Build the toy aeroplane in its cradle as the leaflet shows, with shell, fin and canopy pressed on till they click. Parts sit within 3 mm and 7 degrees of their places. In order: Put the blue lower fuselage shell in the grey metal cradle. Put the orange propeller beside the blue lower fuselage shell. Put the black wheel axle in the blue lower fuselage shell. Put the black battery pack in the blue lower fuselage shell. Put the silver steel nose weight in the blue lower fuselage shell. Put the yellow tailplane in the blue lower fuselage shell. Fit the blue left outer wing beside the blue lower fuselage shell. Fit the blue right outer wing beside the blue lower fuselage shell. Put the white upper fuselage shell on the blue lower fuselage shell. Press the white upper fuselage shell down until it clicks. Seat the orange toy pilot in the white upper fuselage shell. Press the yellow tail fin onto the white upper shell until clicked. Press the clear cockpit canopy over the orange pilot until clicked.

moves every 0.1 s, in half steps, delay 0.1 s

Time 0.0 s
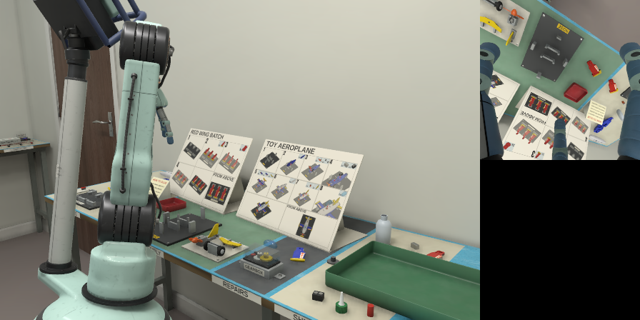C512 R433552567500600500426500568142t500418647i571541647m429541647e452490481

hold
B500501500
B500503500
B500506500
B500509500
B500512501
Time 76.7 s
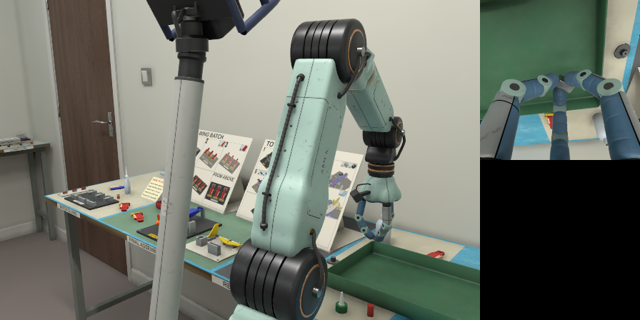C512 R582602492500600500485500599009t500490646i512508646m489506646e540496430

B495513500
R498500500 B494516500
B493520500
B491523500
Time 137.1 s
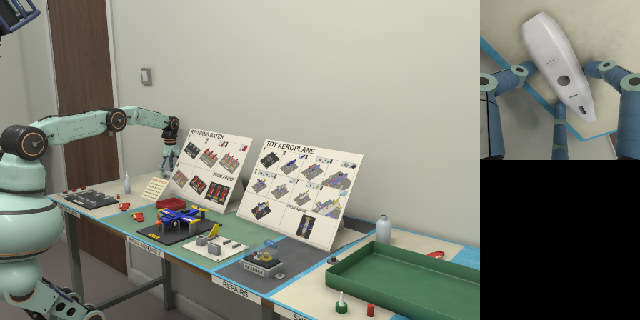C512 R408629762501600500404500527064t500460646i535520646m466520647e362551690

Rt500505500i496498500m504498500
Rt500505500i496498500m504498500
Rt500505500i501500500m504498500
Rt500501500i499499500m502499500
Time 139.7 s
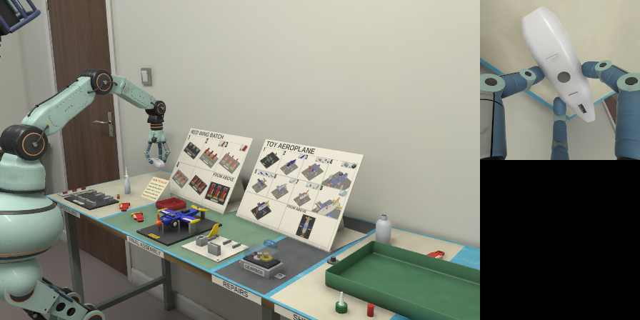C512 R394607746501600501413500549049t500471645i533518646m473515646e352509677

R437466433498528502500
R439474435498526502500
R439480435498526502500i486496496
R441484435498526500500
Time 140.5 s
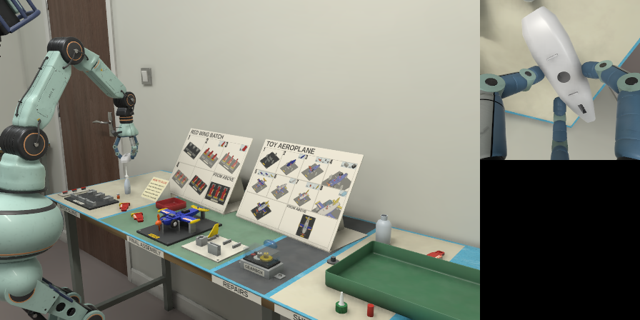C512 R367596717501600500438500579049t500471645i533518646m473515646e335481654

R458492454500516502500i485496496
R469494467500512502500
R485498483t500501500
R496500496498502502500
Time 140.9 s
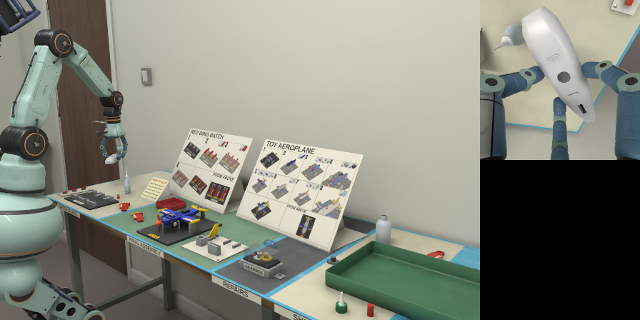C512 R358594706501600501450500586049t500471645i533518646m473515646e330476645

hold
hold
hold
B499498500
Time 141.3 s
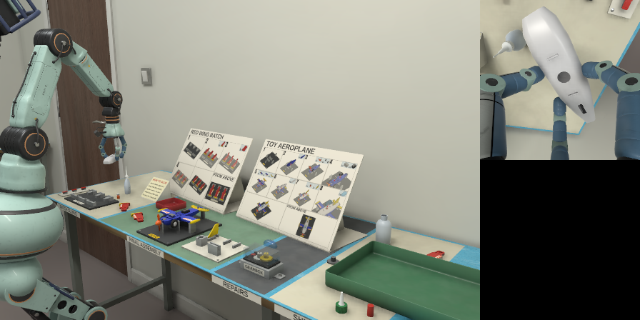C512 R357594706500600500450500587049t500471645i533518646m473515646e329475645

B499495500
B498492500
B497489500
B496485500
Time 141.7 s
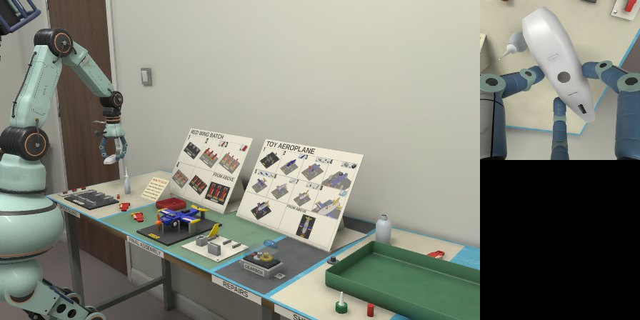C512 R359594704500600500450500587049t500471645i533518646m473515646e331475643

Rt501500500 B495482500
Ri485496496 B494479501
B493477501
B492475500
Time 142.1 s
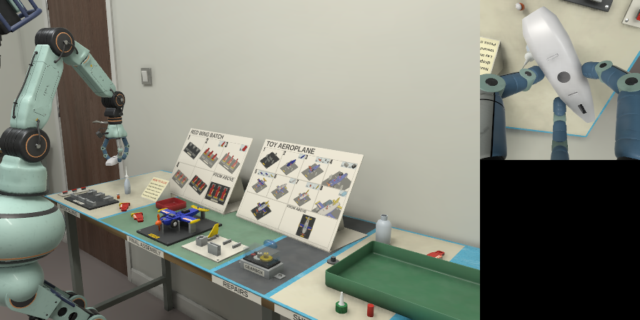C512 R363594697500600500450500587049t500471646i533518646m473515646e335475637

B492472500
B491469501
B491467501
B490466500
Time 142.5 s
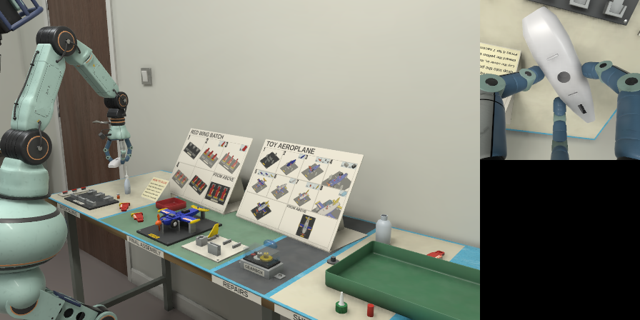C512 R370594685500600500450500587049t500471646i533518646m473515646e341475626

B490464500
B490464501
B489463501
B489462500
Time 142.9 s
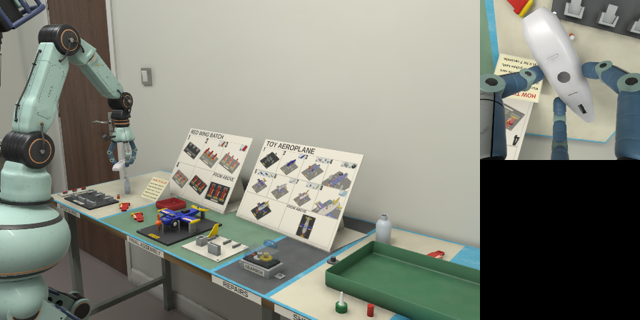C512 R378594672500600500450500587049t500471646i533518646m473515646e350475612

B489460500
B489461501
B488461501
B489462501
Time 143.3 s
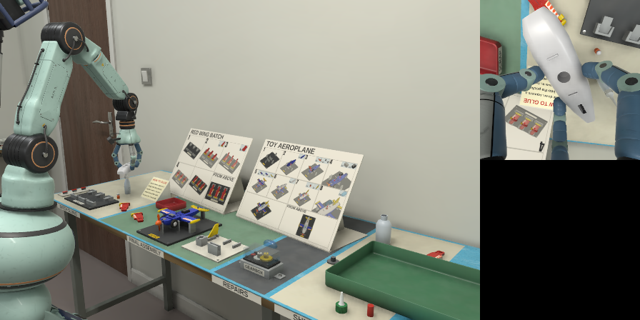C512 R388594656500600500450500586049t500471646i533518646m473515646e359475597

B489462500
B489463500
B490465501
B491466501
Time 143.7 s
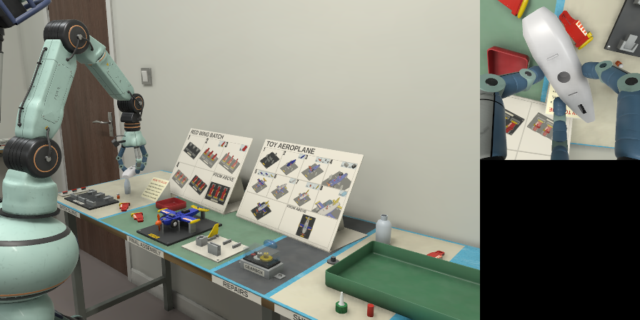C512 R397594642500600500450500586049t500471646i533518646m473515646e368475583

B491468500
B491470500
B492472501
B493474501
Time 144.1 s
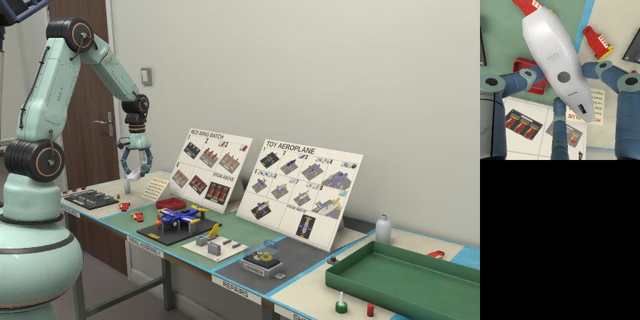C512 R405594629500600500449500586049t500471646i533518646m473515646e378475568

B494478500
B494480500
B495483500
B496486500
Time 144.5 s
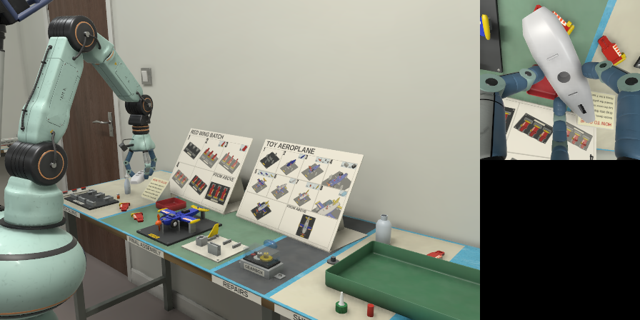C512 R409594622500600500449500586049t500471646i533518646m473515646e382475561

B497489500
B498493500
B499496500
hold
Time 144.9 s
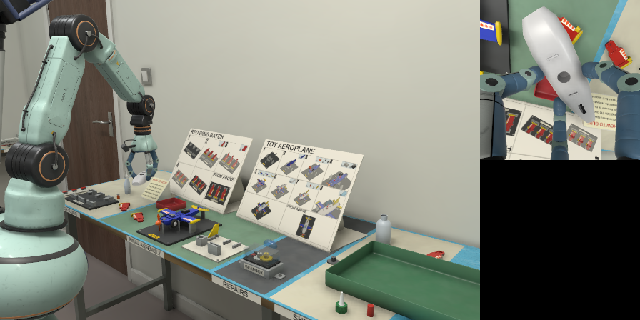C512 R412594618500600500449500586049t500471646i533518646m473515646e385475557

hold
R513504489500506500500
R527508473500514500500
R544510460500522500500
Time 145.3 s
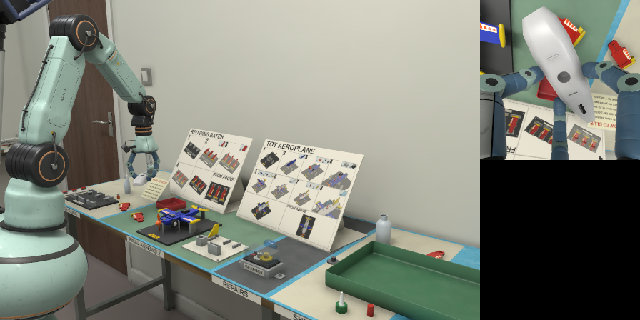C512 R414595616500600500452500588049t500471646i532518646m473515646e385475556

R554514448498528500500
R563518441498530500500
R569518435500534500500
R571518433498536500500
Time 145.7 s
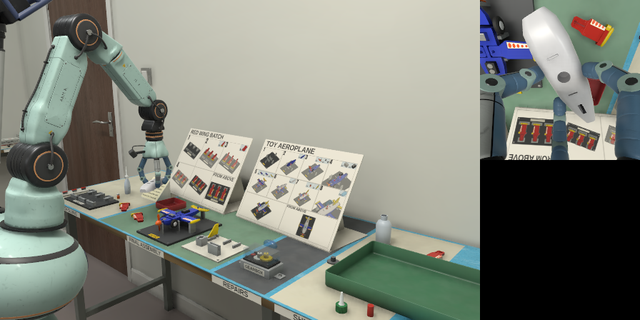C512 R426598604499600500472500596049t500471646i532518646m473515646e388475554

R571520433498536500500
R571520435498536500500
R567520437498536500500
R558522444498530500500
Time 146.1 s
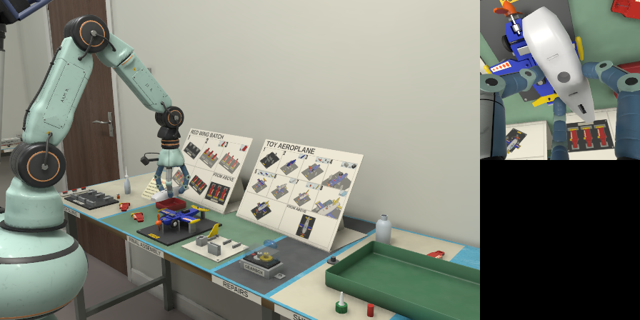C512 R442603590498600499500501600049t500471646i532518646m473515646e394477553

R548528454498522500500
R527530475500512498500
R510530492500504498500
R502518498
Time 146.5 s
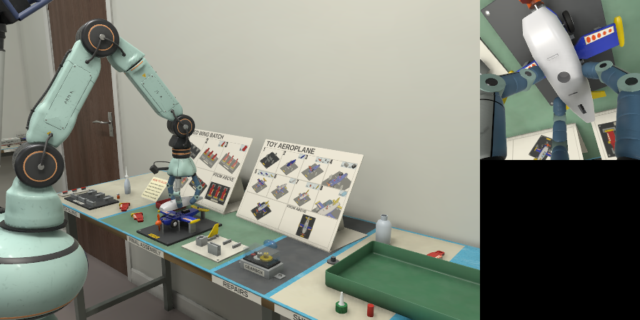C512 R450609582497600500514501599049t500471646i532518646m473515646e402480553

R500506500
hold
hold
R496510500498500500500
R494518500496500500500
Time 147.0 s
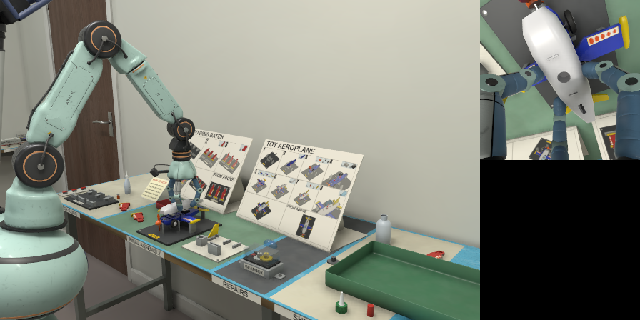C512 R450610582498600499514501599049t500471646i532518646m473515646e403481554

R496514500
R498508500
R500506500
R502504500
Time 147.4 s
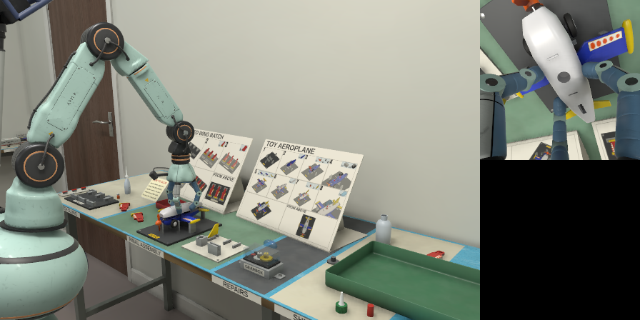C512 R449613582498600497514503599049t500471646i532518646m473515646e404482555

R502504500
R502506500
R500506500
R500506500
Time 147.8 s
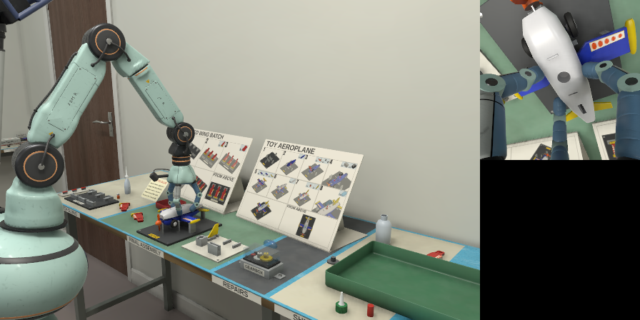C512 R450614582498600497514503599049t500471646i532518646m473515646e405483555

R500506500
hold
R500500500
hold
Ri489497498m506500499
Ri496499500m502500500
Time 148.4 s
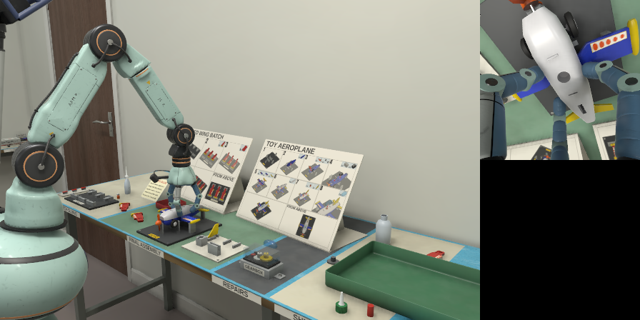C512 R450615582498600498514503599049t500471646i532518646m473515646e406483556

Rt500499500i501501500m499501500
Rt500496500i503502500m498502500
Rm498502500
hold
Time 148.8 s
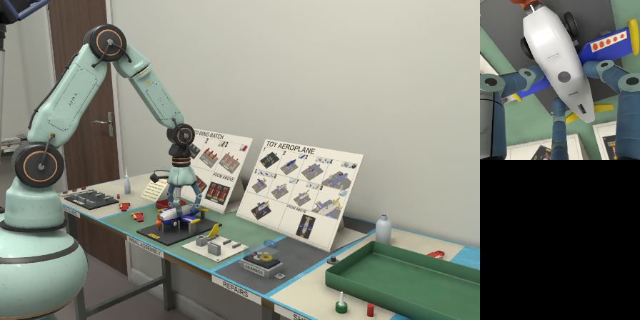C512 R450615582498600498514503599053t500469646i535519647m471515646e406483556

R500498500i499499500
R500484500i497498500
R498470502t500498500m499501500
R489470512t500497501m498502500
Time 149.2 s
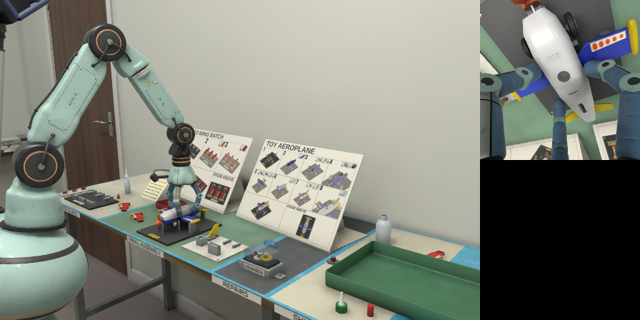C512 R450614582498600498514503599056t500467646i535519647m470517646e405483555

R483480523t500497501i499500500
R479488527
R481496525t500499500
R487500515t500499500
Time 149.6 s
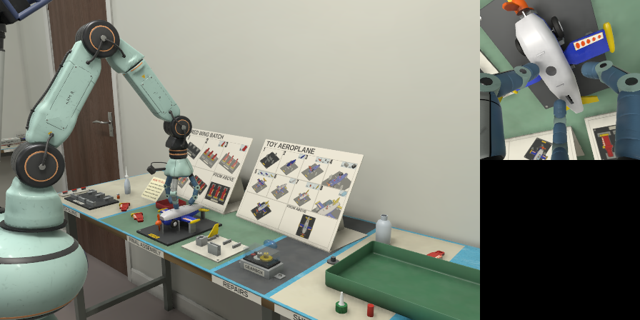C512 R447609586498600497514503599058t500464646i533519647m468518646e401480555

hold
hold
hold
R500508500
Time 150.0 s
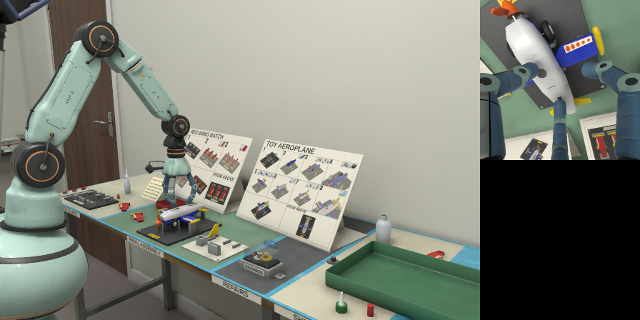C512 R445609588498600497514503599059t500463646i533519647m468519646e400480555

R500516500
R502516500
R500512500
R500516500m499500501
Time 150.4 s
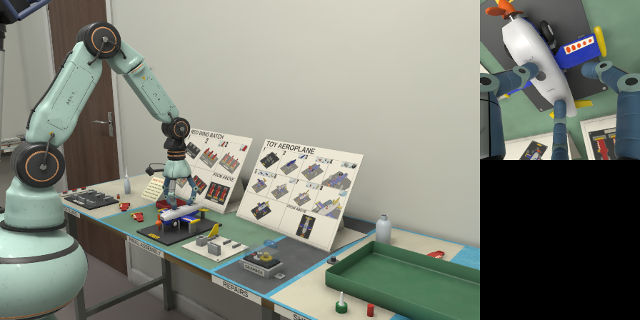C512 R445611588498600497514503599059t500462646i533519647m468518646e401481556

R500520500
R500520500t500500501
R500518500i499499500
R500510500t500503500i494497499m504497500
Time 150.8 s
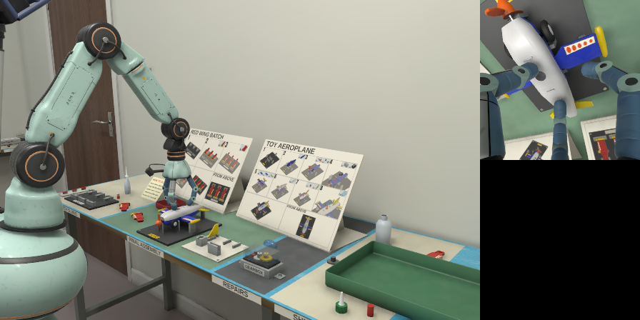C512 R445611588499600497514504599059t500462646i533519647m468519645e402481557

R498500500t500507499i490494497m509495499
R498492500t500509498i490494497m510494498
R500486500t500505499i496498499m506496499
R500488500t500494502i508505503m493504502
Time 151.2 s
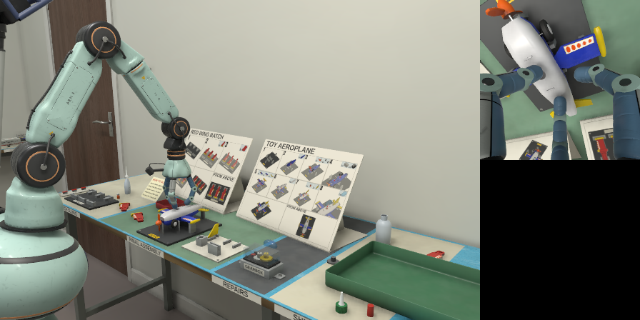C512 R445610588498600497514503599041t500469645i523513644m476514644e401481556

R500494500i509506502
Rt500494501
Ri503502500
R500498502
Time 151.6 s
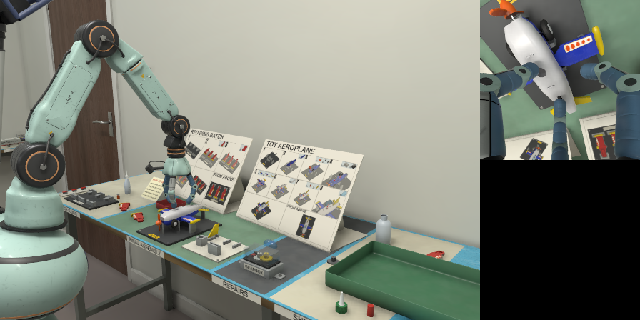C512 R445609588498600497514503599058t500463647i531519646m468518647e400480555

R494490508
R483484517t500506500i496497500m506497500
R464490538500498500500t500501500i499499500m502499499
R447500558500494500500t500504499i494496499m507496498
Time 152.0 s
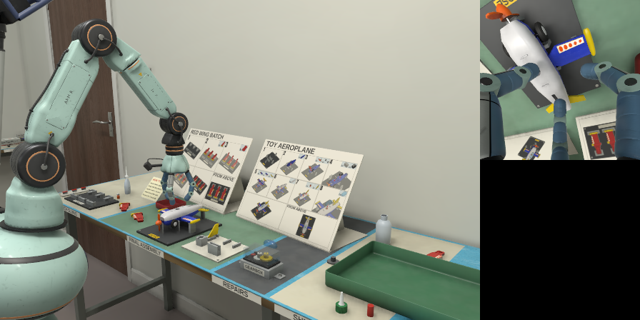C512 R443607591498600497514503599054t500465646i530518646m470517647e399480555

R435506569500492500500t500505500i496498500m504497500
R431506573502494500500t500504501m503498501
R429506577502494500500t500504501i497498501m503499501
R429508577502492500500t500505500i497498500m503498500
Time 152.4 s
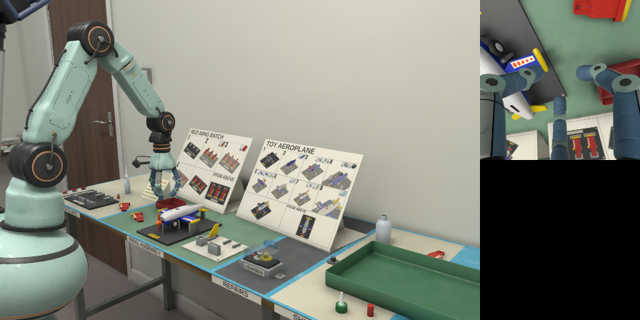C512 R426608608499600497508503600044t500470647i526515646m475514647e393480562

R431508575502492502500t500502500i499499500m501500500
R431508577502494502500t500504499i496497499m505497499
R431508577502494500500t500501500i498499500m501499500
R429508577502492500500t500504499i496498499m504498499
